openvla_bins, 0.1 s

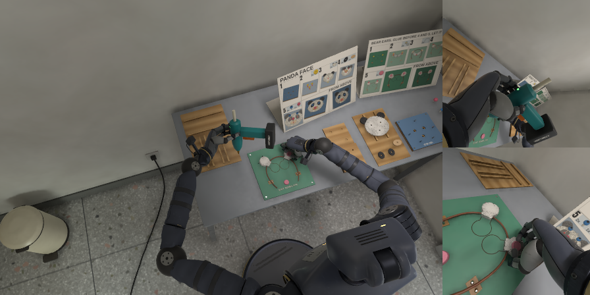R 320 33 1529, -9 48 87, -74 -62 27, 11, tips 18 29 107, 18 63 108, 6 45 63, -10 42 56, -22 42 51. L 51 -61 1213, 95 -30 8, 26 59 -76, 35, tips 15 -24 124, 21 -74 125, 4 -75 125, -13 -75 121, -27 -72 109. Base. Camera 1440, -1 -40 -92

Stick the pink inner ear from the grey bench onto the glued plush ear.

128 128 128 128 128 128 38 128 127 128 128 130 128 128 128 128 128 128 128 128 128 128 128 128 128 128 128 128 53 128 128 128 128 128 128 128 128 128 128 128 128 128 128 128 128 128 128
